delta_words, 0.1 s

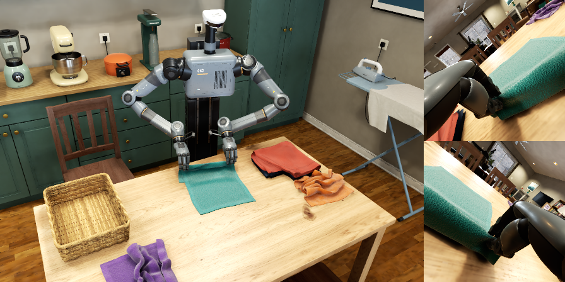R -102 1109 1516, 8 93 -35, 23 -36 -90, 2, tips 16 33 123, 24 52 125, 6 52 127, -13 47 121. L 129 1104 1570, 9 93 -37, -22 38 90, 3, tips 15 -28 124, 23 -47 124, 6 -48 125, -13 -48 121. Base. Camera 1915, 2 53 85, 100 -3 0

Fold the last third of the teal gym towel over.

R left 2 down 11 away 8 tipnear 1 close 2t505532486i498476489m500486492r500501500 L left 1 down 12 away 8 tipaway 0 close 3t506466486i499519490m500511494r500500500 B500500500
